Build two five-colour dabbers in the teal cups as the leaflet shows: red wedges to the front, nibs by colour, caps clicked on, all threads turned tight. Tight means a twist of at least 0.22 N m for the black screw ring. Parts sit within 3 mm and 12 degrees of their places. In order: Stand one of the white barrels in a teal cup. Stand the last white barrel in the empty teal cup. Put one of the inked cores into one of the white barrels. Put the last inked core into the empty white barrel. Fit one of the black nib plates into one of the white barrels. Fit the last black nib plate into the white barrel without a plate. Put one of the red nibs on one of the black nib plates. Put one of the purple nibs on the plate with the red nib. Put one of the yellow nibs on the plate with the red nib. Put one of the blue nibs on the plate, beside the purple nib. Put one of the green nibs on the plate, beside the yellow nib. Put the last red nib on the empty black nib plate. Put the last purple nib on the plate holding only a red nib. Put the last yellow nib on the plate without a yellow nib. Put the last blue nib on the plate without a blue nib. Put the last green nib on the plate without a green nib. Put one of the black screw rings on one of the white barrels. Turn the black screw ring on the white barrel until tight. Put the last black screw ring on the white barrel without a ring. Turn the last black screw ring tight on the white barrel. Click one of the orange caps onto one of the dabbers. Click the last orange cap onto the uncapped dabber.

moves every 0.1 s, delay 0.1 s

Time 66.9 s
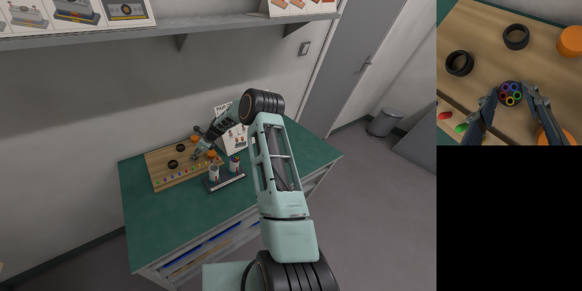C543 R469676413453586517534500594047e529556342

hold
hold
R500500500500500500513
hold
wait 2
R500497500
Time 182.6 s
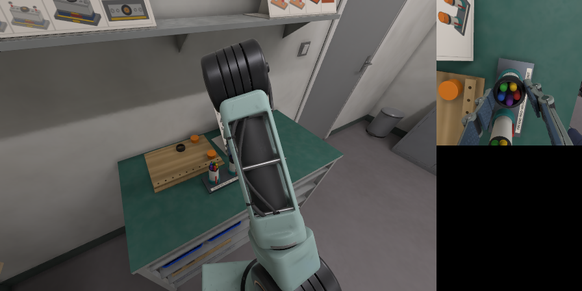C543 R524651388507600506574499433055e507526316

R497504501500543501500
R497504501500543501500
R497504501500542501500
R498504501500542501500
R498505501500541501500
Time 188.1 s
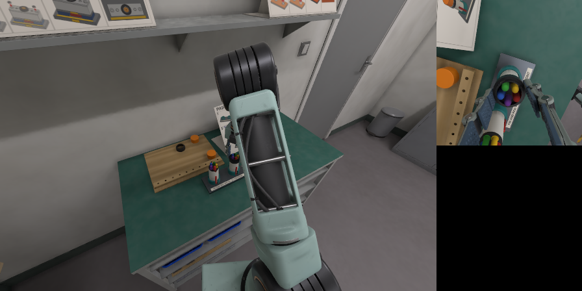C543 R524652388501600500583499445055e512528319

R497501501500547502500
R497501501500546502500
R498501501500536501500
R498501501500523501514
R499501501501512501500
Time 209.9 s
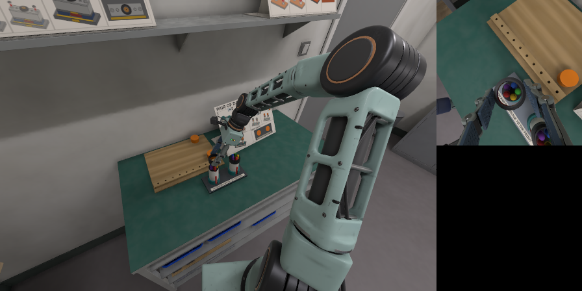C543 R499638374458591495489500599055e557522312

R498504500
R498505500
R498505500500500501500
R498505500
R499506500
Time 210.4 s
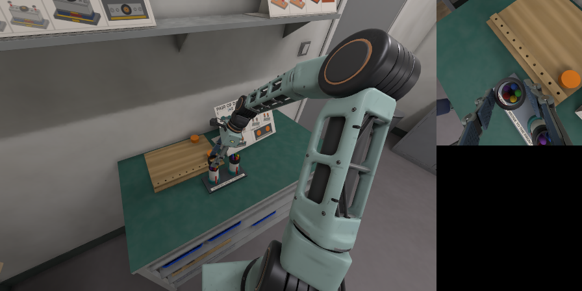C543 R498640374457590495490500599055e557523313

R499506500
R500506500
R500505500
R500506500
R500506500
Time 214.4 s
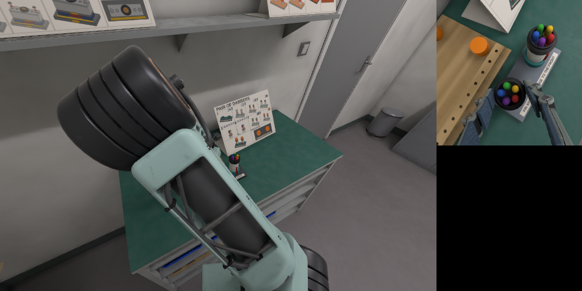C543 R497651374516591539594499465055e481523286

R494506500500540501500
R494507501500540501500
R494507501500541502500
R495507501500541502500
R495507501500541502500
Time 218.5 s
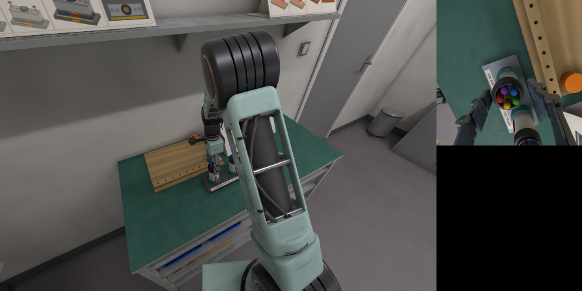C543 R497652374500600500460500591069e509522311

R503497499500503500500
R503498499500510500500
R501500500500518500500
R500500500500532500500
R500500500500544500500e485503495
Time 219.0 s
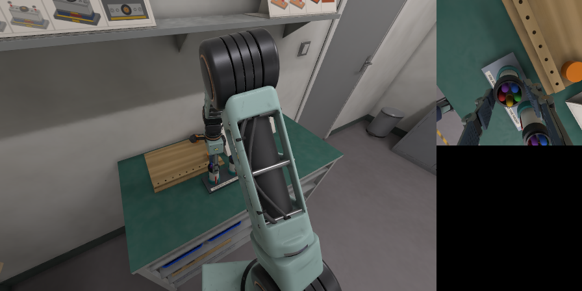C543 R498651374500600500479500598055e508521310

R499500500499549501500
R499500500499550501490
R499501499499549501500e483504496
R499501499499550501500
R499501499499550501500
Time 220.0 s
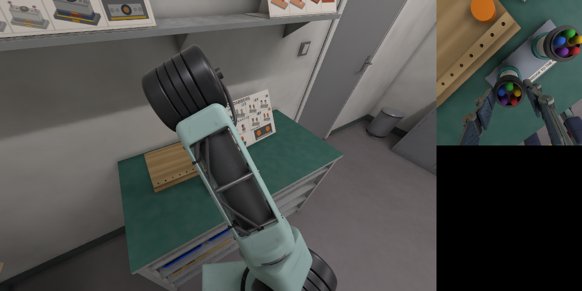C543 R498652374501600500600499492055e491526305

R498501500500549502500
R498501500500550501500
R498501501500550501500
R498501501500547502500e484511497
R499501501500538501500
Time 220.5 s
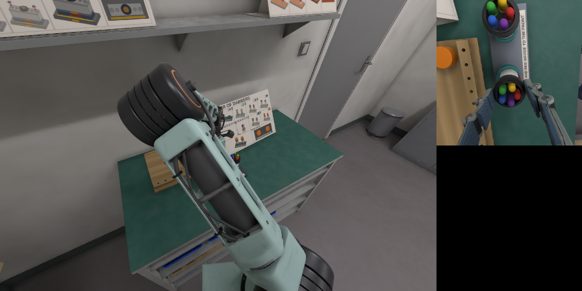C543 R498651374501600499554499416055e482531303

R499501501501525501514
R499501501501513501500
hold
hold
R501500500500498500500
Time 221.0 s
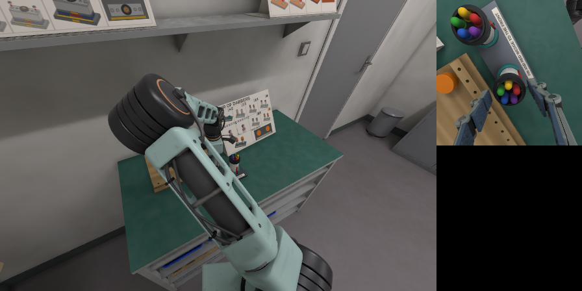C543 R497652374500600500524501403069e478534302

R501500500500491499500
R500500500500482499500
R500500500500468500500
R500500500501457500500
R501500500501452500500
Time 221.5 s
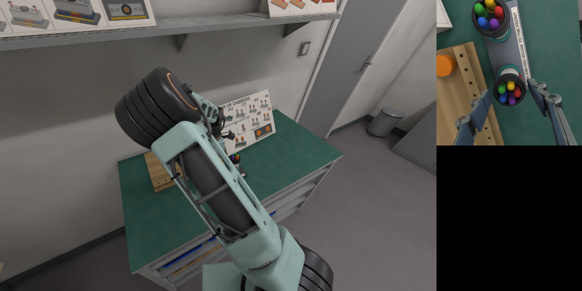C543 R498652374500600500557500418069e481532303

R500499500501450500500e515491504
R500499500501450500500
R500500500501450499500
R501500500500451499500
R501500500500450499500
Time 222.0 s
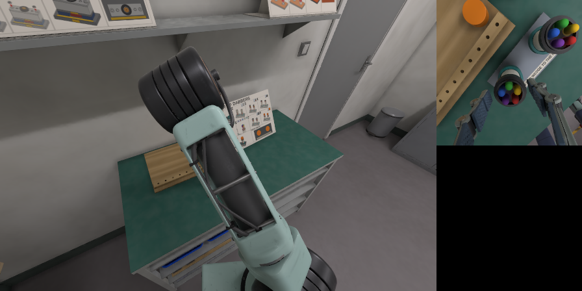C543 R498652374500600501600500497069e490527305

R500500500501451500500
R500500500501451500500
R500499500500451500500e514496504
R500500500500450499500
R500500500501450499500
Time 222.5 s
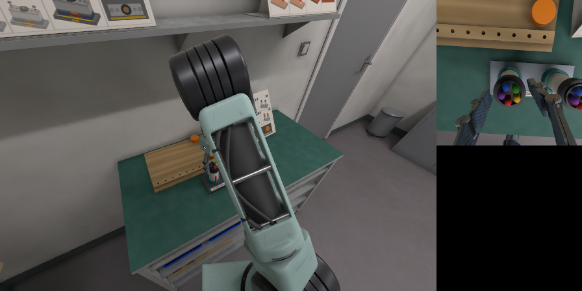C543 R498652374500600500561500579069e499523308

R501499500501451500500
R501500500500450500500
R500500500500452500500
R500500500501463500500e509498502
R500500500501476500500
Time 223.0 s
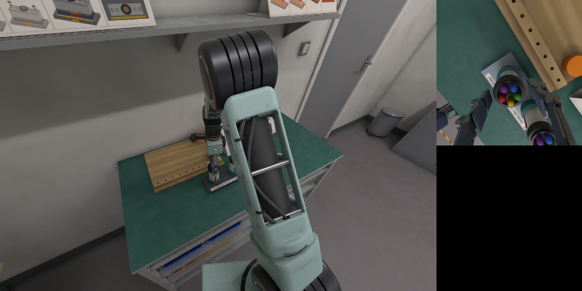C543 R498652374500600500476500597069e508521310

R500500500500487500500
hold
hold
hold
R500500499500501500479
hold
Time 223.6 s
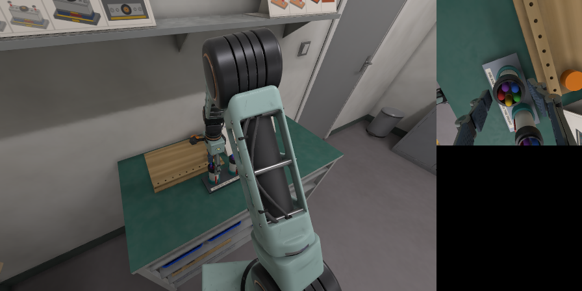C543 R498652374500600500460500592069e509521310

R500500500
hold
hold
hold
R500500500500504500500
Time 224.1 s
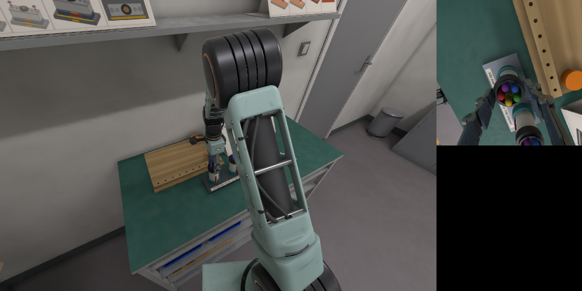C543 R498652374500600500461500592055e509521310

R500500500500512500490
R499501500500525500500
R499501500500539500500
R499501500499547501500
R499501500499550501500e483504496
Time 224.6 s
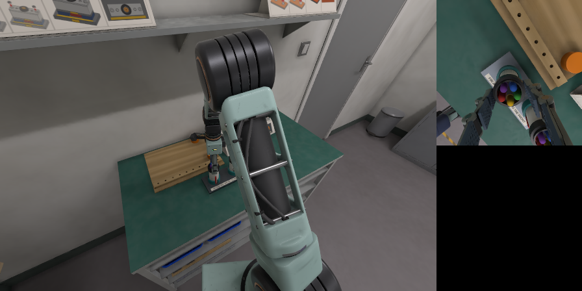C543 R498652374500600501495499600055e506522310

R499501500499550501500
R499501500499550500500
R499501499499550501500
R499501499499550501500e482506495
R498501499499550501500
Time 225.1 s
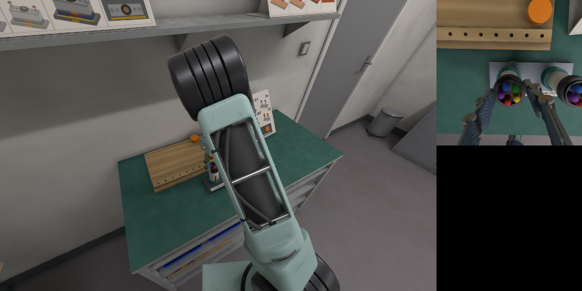C543 R498652374500600501578499563055e498524307

R498501499499550501500
R498501499499550501500
R499502500499550502500
R498502500499549502500e483510497
R498502500499550502500
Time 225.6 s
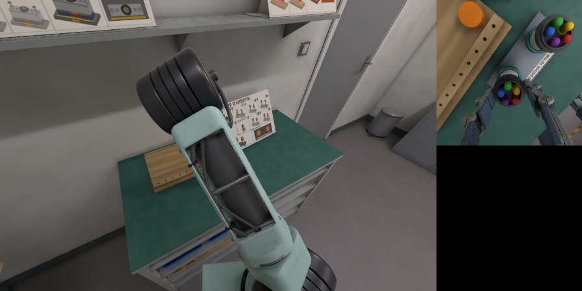C543 R498652374501600501597499474055e489527305

R497502500499551502500
R498502501500550502500e484511497
R498502501500543502500
R498502501501531501500
R499502501501518501514
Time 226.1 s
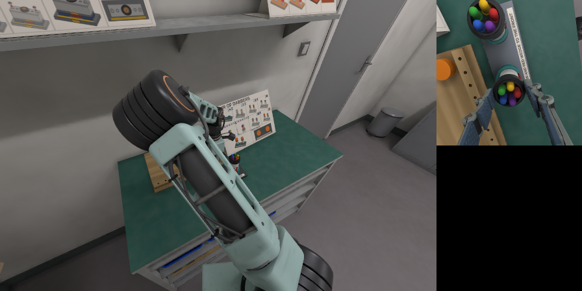C543 R498652374501600499540499408055e479534303

R499502501501508501500
hold
hold
hold
hold
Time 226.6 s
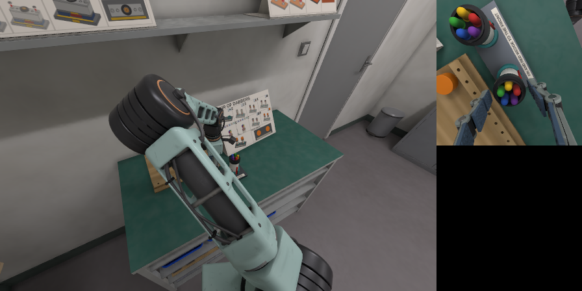C543 R498652374500600500523500403069e478535302

R500500500500495500500
R500500500500487500500
R501499500500475500500
R501499500501462500500
R501499500501453499500e513491503
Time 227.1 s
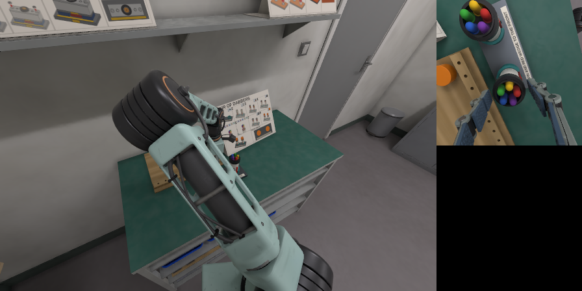C543 R498652374500600500543500410069e480533303

R500500500501450499500
R500500500501451500500
R501500500501450500500
R501500500500449499500e515493504
R500500500500450499500
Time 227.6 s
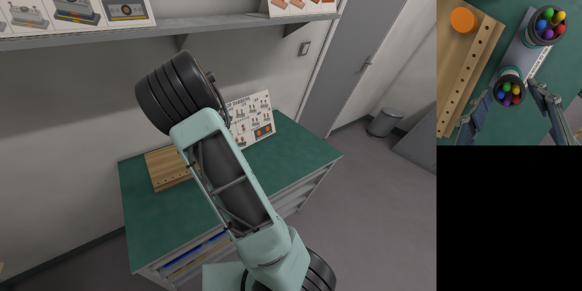C543 R498652374500600501598500478069e489527305

R499499500500450500500
R500499500501450500500
R500500500501450500500
R500500500501450500500e514496504
R501500501500451499500
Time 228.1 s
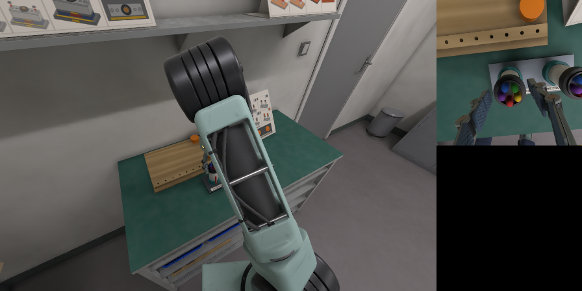C543 R497652374500600500574500567069e499524308

R501500500500450499500
R500500500501450500500
R501500500501450500500
R500499500500457500500
R500499500500469500500
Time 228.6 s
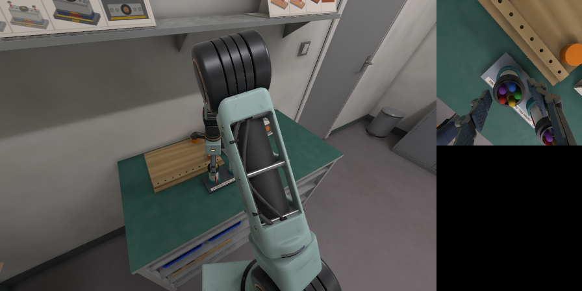C543 R498652374500600501490499599069e507522310

R500500500500482500500
hold
R500501500500499500500
hold
hold
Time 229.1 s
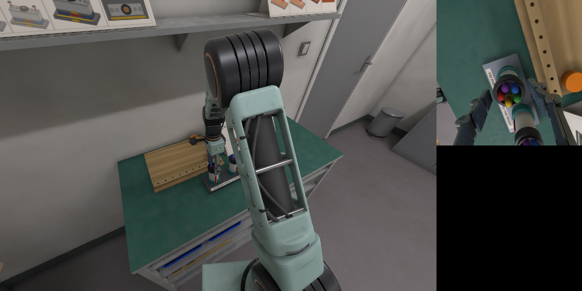C543 R498652374500600500459500591069e510521311

R500500500500500500479
hold
hold
hold
hold
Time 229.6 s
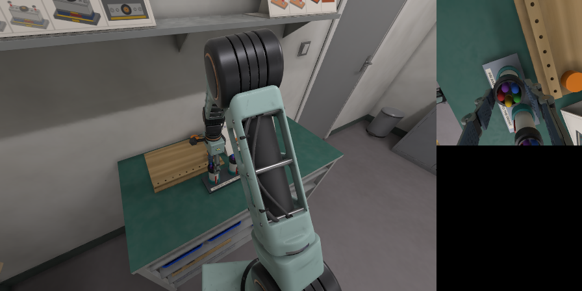C543 R498652374500600500459500591056e510521311

hold
R500500500500505500490
R500500500500513500500e493500497
R500500500500525500500
R499500500500539500500
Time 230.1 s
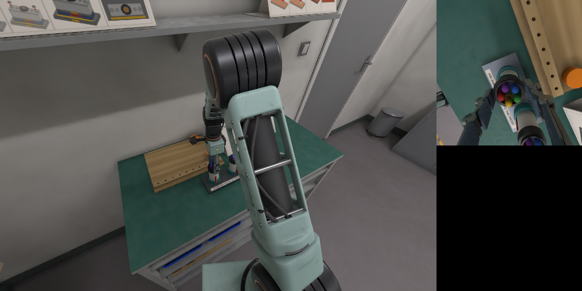C543 R498652374500600500467500595056e509522311

R499500500500547500500
R499500500499550501500e483504495
R499500500499551501500
R499500500499550501500
R499500499499550501500
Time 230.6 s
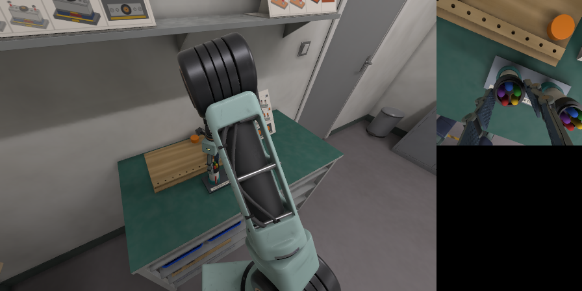C543 R498652374500600500549500587056e501523308

R498501499499551501500
R499501499499551500500e481507495
R499501499499550501500
R499501500499550501500
R498501500499550501500e483509496
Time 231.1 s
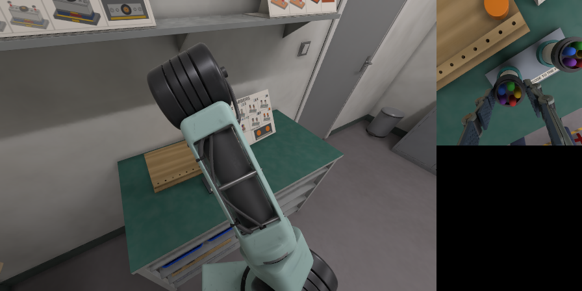C543 R498652374501600501599499510056e492526306

R498501500499543501500
R498501500500531501500
R498501500500521502500
R499501500501515502500
R499501501501512502500
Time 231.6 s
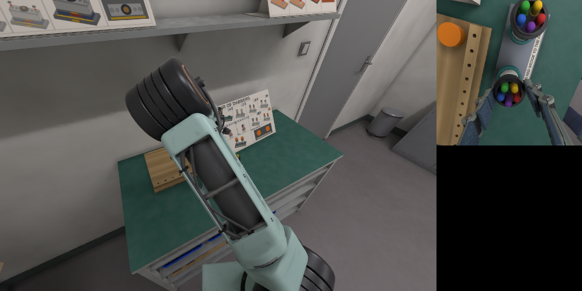C543 R498652374501600500583499444056e485530304

R499501501500511501500e496503499
R498501501500511501500
R498501501501511501500
R499501501501511502500
R499501501501511502500
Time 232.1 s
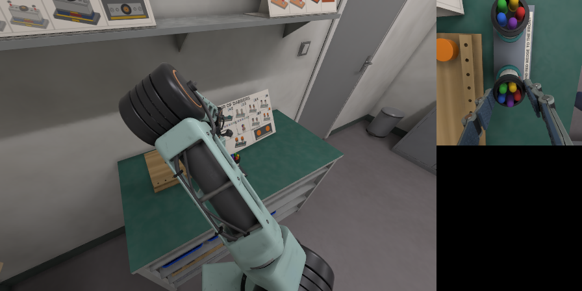C543 R498652374501600500568499427056e482532303

R499501501501511501500
R498501500501511501500
R499501501501510501500
R500500500500499500500
hold
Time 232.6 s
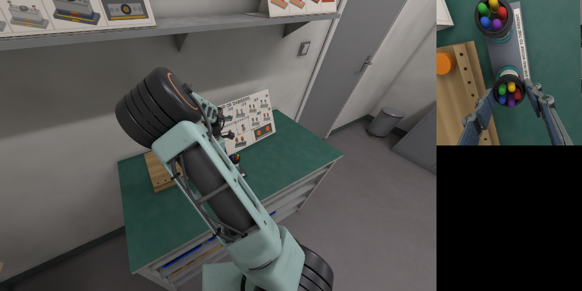C543 R498652374501600500553499415056e481533303

hold
hold
hold
R500500500500496501500
R500500500500491501500
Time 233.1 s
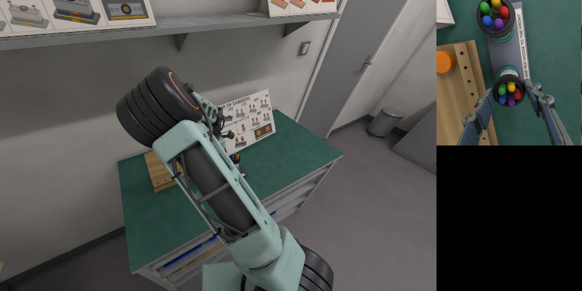C543 R498652374501600500556499417056e481532303

R500500500501491501500
R500500501501493501500
R500500501500495500500
R499500501500498500500
hold
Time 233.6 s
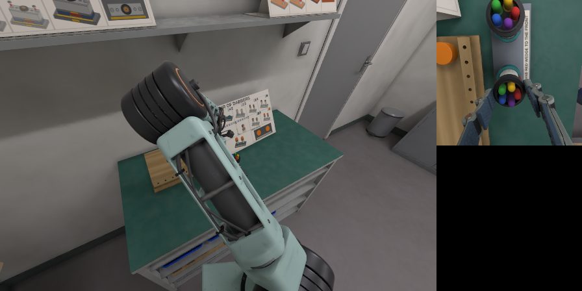C543 R498652374500600499566499425056e483531304

R500500500
R500500500501500501513
hold
hold
hold
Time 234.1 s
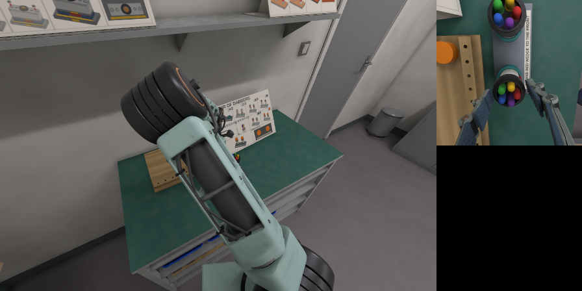C543 R498652374500600500567500425069e483531303

R500499500
R500491500
R500482500
R500476500
R500476502500499500500
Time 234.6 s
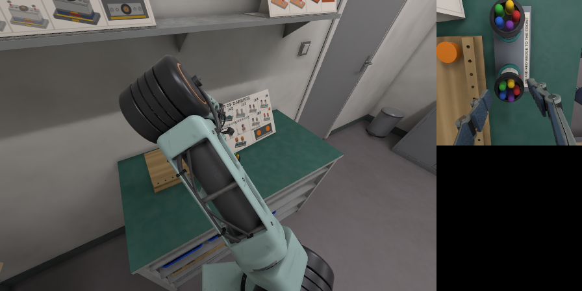C543 R498647374500600501566500425069e484529302

R499482511500494499500
R498492521500489499497e498508510
R496505534501483498500
R495515543503478498500
R494524548503475499500
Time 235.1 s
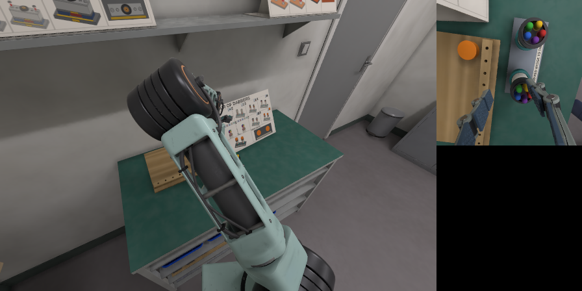C543 R497643385502600502580499440066e485530305

R495528549504474499500
R495531549504474500500
R494531545504476500500
R495528538504480500500
R496523530504484501500
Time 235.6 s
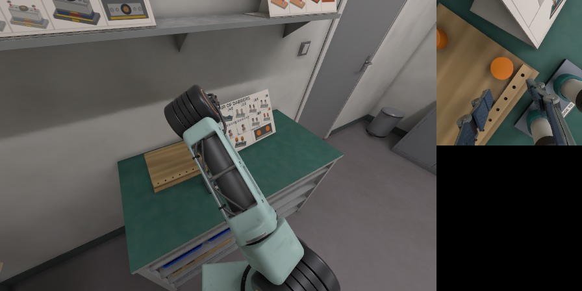C543 R494658410502600506598500482066e489548324

R498518521503489501500
R499514513502494501500
R498508506
R500502502501499500500
hold
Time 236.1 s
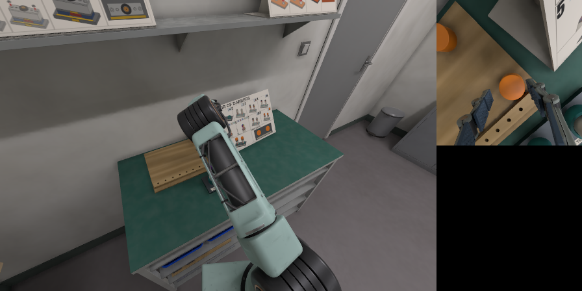C543 R493666418500600509600501496066e492558332

hold
R501507499e496504500
R503514498
R503518498
R502517499
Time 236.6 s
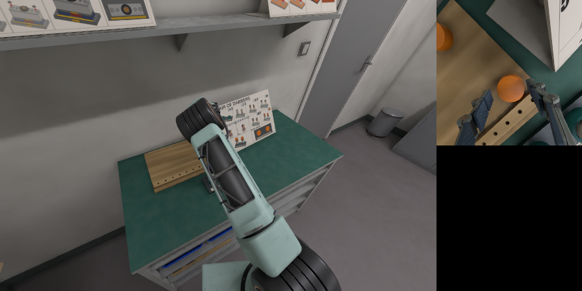C543 R494669417500600509600500496066e491559332

R500514500
R500511501
R500507500
hold
hold
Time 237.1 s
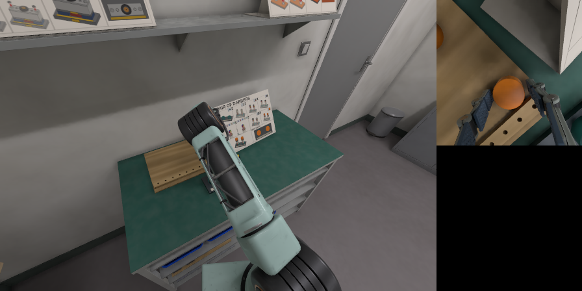C543 R494675417500600509600501496066e491563334

hold
R500500500500500499478
hold
hold
hold
hold
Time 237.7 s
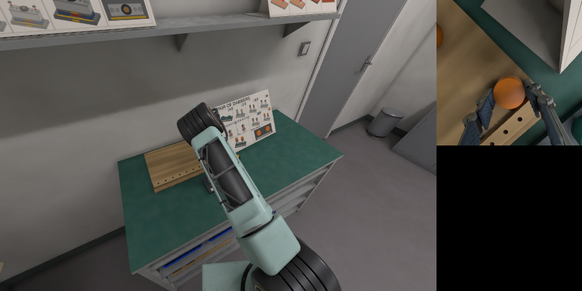C543 R494675417501600509600500496053e491563334

R500500500
R500498500
R500490500
R502479498
R509467491500502500500
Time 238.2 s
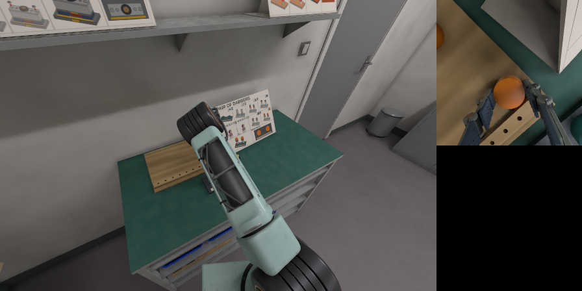C543 R494674417501600509600500496052e491562333

R516458484499503500500
R523454478499503500500
R528455473499504500500e506459475
R532457469499505500500
R533459468499505499500
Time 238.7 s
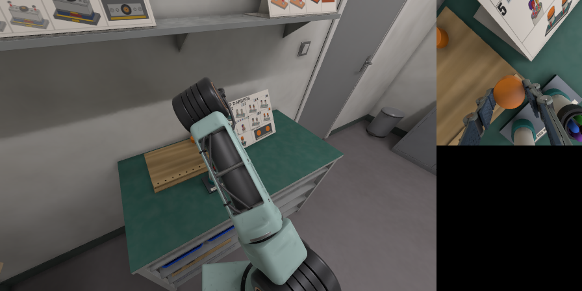C543 R503652408500599510600500491052e494542323

R533467468499505499500
R532475469498505499500
R527489474498505499500
R521501480499504499500
R513510488
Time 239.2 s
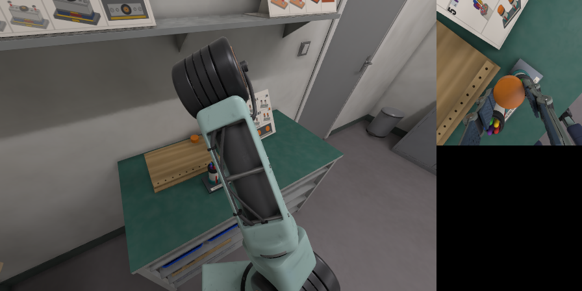C543 R520636392502600509598500482052e500525310

R506513495
R502510498
R501504500
hold
hold
